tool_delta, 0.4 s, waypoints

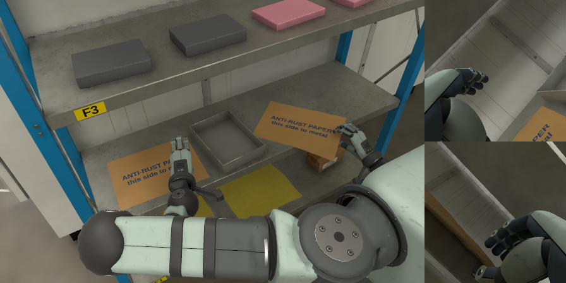R 375 785 823, -55 31 77, -18 -95 25, 24, tips 13 21 104, 18 57 105, 3 58 105, -10 58 102. L -111 671 626, -6 75 66, 12 67 -74, 81, tips 13 24 95, 18 -103 96, 3 -103 97, -11 -104 93. Camera 1336, -4 69 72, 100 6 0

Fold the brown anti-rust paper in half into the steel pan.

R500500500500500500486t500507500i500491500m500491500r500493500 L500500500t500500500i500500500m500500500
